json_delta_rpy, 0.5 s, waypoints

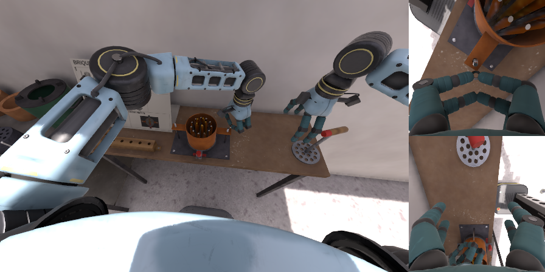R 435 -264 1006, 1 1 -100, -100 0 -1, 106, tips 19 -61 131, 19 61 131, -19 61 131, -19 -61 131. L 474 -76 917, 0 0 -100, 82 58 0, 5, tips 19 9 109, 19 -12 110, -19 -6 108, -19 7 108. Base. Head 7 57. Camera 123 6 1368, 53 7 -84, 12 -99 0

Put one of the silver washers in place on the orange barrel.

{"right": {"thumb": {"thumb_x": 0.0, "thumb_y": -0.2, "thumb_z": -0.1}, "index": {"index_x": 0.0, "index_y": 0.4, "index_z": -0.1}, "middle": {"middle_x": 0.0, "middle_y": 0.4, "middle_z": -0.1}, "ring": {"ring_x": 0.0, "ring_y": -0.4, "ring_z": -0.1}}, "left": {"position": {"x": -9.1, "y": 12.1, "z": -1.2}, "grip": 0.00, "thumb": {"thumb_x": 0.0, "thumb_y": -3.5, "thumb_z": -2.5}, "index": {"index_x": 0.0, "index_y": 4.4, "index_z": -2.6}, "middle": {"middle_x": 0.0, "middle_y": 0.9, "middle_z": -1.1}, "ring": {"ring_x": 0.0, "ring_y": -0.9, "ring_z": -1.1}}, "base": {"forward": 0.1, "left": -0.1, "turn_left": 0.0}}
